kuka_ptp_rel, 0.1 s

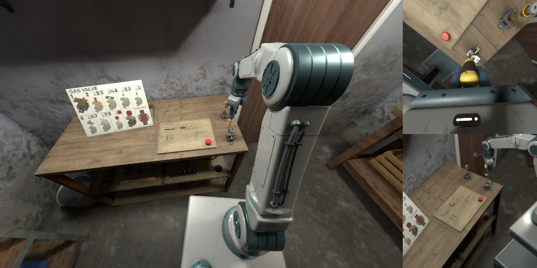R joints -4 19 -1 99 0 61 -55, 545 26 221, 0 0 -100, 85 -53 0, 33. Torso joints 524. Camera -1 155 691, 64 5 -77, 7 -100 0

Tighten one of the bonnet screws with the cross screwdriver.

PTP_REL {A1 -1.90, A2 -0.35, A3 -2.10, A4 0.60, A5 0.68, A6 -0.55, A7 12.39}
GRIP(23.3)
